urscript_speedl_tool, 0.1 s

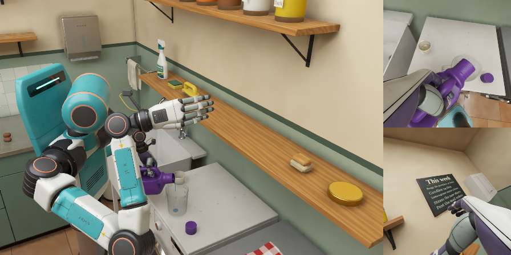R 10 360 890, 73 8 68, 64 -43 -64, 93, tips 15 -10 122, 21 103 119, 4 105 123, -13 105 119, -28 101 98. L -199 977 1418, 6 70 -71, -40 -64 -66, 0, tips 16 -51 115, 24 -49 118, 6 -37 107, -12 -33 98, -21 -42 100. Camera 1202, 0 44 90, 100 0 0

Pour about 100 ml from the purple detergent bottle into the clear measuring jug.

speedl(in_tool([0.000, 0.000, 0.000, 0.00, 0.00, 0.00]), a=5) # right
rq_move(0) # right
set_thumb([0.000, 0.000, 0.000]) # right
set_index([0.000, 0.000, 0.000]) # right
set_middle([0.000, 0.000, 0.000]) # right
set_ring([0.000, 0.000, 0.000]) # right
set_little([0.000, 0.000, 0.000]) # right
speedl(in_tool([0.011, 0.003, -0.008, -0.03, -0.05, -0.06]), a=5) # left
rq_move(255) # left
set_thumb([0.000, 0.000, 0.000]) # left
set_index([0.000, 0.000, 0.000]) # left
set_middle([0.000, 0.000, 0.000]) # left
set_ring([0.000, 0.000, 0.000]) # left
set_little([0.000, 0.000, 0.000]) # left
